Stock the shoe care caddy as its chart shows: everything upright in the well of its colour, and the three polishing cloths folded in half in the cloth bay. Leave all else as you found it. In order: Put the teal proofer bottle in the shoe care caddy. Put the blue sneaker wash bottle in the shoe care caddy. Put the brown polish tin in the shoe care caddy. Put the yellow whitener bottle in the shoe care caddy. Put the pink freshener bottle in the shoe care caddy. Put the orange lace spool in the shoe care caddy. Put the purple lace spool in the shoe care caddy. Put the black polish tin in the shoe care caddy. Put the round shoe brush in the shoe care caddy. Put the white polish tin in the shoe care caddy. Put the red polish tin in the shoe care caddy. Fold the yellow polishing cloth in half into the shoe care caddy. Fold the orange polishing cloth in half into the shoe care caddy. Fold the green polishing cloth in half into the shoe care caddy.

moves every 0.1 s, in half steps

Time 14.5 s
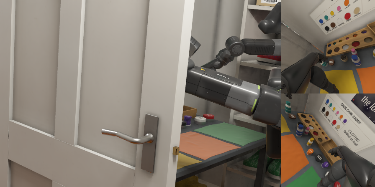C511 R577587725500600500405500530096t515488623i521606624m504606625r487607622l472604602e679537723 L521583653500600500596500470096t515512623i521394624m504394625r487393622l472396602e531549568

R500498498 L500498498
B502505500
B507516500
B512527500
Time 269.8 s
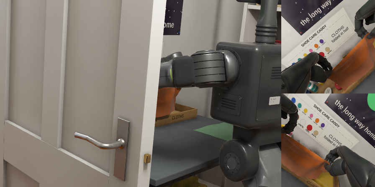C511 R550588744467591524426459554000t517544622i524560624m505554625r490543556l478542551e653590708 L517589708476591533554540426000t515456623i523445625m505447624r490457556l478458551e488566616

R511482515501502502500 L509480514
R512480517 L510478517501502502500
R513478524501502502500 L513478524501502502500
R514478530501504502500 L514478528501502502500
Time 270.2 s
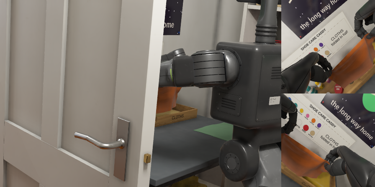C511 R553585748466591526428458555000t517544622i524560624m505554625r490543556l478542551e655588709 L519585713475591534553542426000t515456623i523445625m505447624r490457556l478458551e490565620

R512484538 L512482536504504501500
R512486544501504502500 L511484542504506501500
R511490550503504503500 L509490549503506503500
R510492556503506503500 L508494553503506503500e523488532
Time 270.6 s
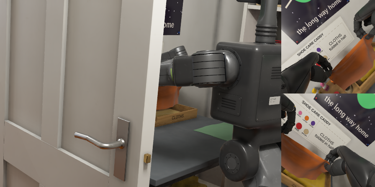C511 R555583758466590527430456556000t517544622i524560624m505554625r490543556l478542551e655586710 L521582722476590536550544425000t515456623i523445625m505447624r490457556l478458551e493563625

R509496560503506503500 L509498560503506503500
R509498566503506503500 L509498566506506501500
R509498568503506503500 L509498568506506501500
R508498572503506503500 L506498569505508503500
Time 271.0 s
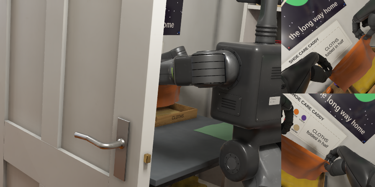C511 R557583771465589530433454558000t517544622i524560624m505554625r490543556l478542551e654584711 L523583735476589539546546424000t515456623i523445625m505447624r490457556l478458551e499562632

R500498570505506505500 L498498569505508503500
R490498568505506505500 L488500567505508503500
R475500562505506503500 L473502562506506501500e526488522
R464502555503506503500 L463504555505506503500
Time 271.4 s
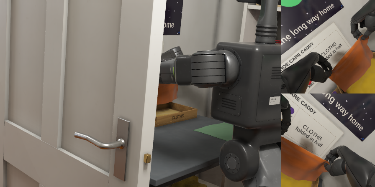C511 R554583785464587533436451560000t517544622i524560624m505554625r490543556l478542551e648582713 L521583749476587543542549423000t515456623i523445625m505447624r490457556l478458551e506561637

R459508546503506503500 L456506549505504503500
R462512538503504503500 L457514541506504501500
R470522530503504503500 L466522531
R479530522 L477532521
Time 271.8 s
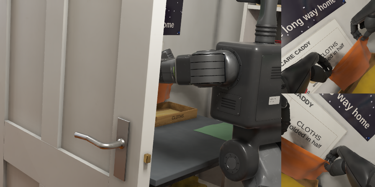C511 R547587793464586536439449561000t517544622i524560624m505554625r490543556l478542551e638580713 L513587757477586545540551424000t515456623i523445625m505447624r490457556l478458551e510560640

R487538513 L485536511
R490536508 L488538506
R490532506 L489534504e509508504
R488524507 L486526505e511498507
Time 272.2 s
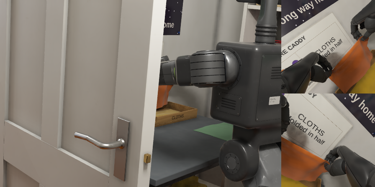C511 R545594795464586536439449561000t517544622i524560624m505554625r490543556l478542551e635581712 L511594759477586545540551424000t515456623i523445625m505447624r490457556l478458551e512563641

R486516509 L486518507e512492509
R486510509 L486510509e514492509
R488506507 L488506507e512494509
R491502504 L489502504
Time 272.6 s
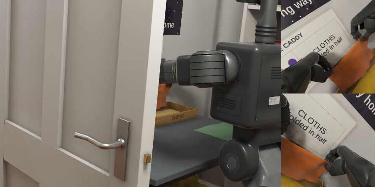C511 R542597797464586536439449561000t517544622i524560624m505554625r490543556l478542551e631581712 L509597762477586546540551424000t515456623i523445625m505447624r490457556l478458551e514562643

R495498503
hold
hold
R501496496
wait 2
R501500496 L501500496
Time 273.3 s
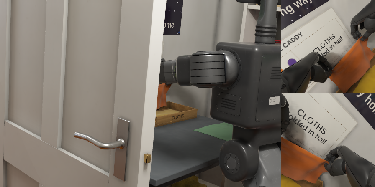C511 R542597798464586536439449561000t517544622i524560624m505554625r490543556l478542551e630580712 L508597762477586546540551424000t515456623i523445625m505447624r490457556l478458551e514562643

R503504497 L501504494
R503510495 L504510493
R506512493 L504512491
R507516489 L507516489
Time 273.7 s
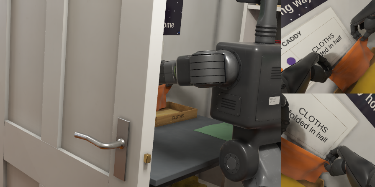C511 R542599797464586536439449561000t517544622i524560624m505554625r490543556l478542551e631581712 L509599761477586546540551424000t515456623i523445625m505447624r490457556l478458551e514563642

R509518488 L509516488
R511520486 L511520486
R513518487 L514520485
R516520483 L517522481
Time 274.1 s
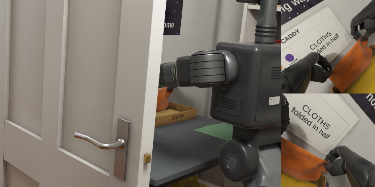C511 R545603795464586536439449561000t517544622i524560624m505554625r490543556l478542551e634585711 L511603759477586546540551424000t515456623i523445625m505447624r490457556l478458551e514566641

R517518481 L517518481
R519520482 L517518479
R519518482 L517518481498500500500
R516518483499500498500 L517520481496500499500
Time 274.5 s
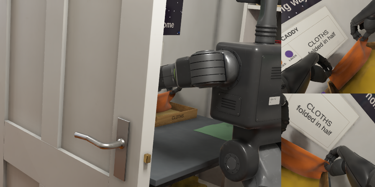C511 R548608793464586536439449561000t517544622i524560624m505554625r490543556l478542551e638589709 L515607756477586545540551424000t515456623i523445625m505447624r490457556l478458551e512569640

R517518481495500495500 L517518481494500499500
R516518483495500495500 L517520481495500497500
R519520482495500495500 L517518481495498497500
R518520484495500495500 L517518481495498497500
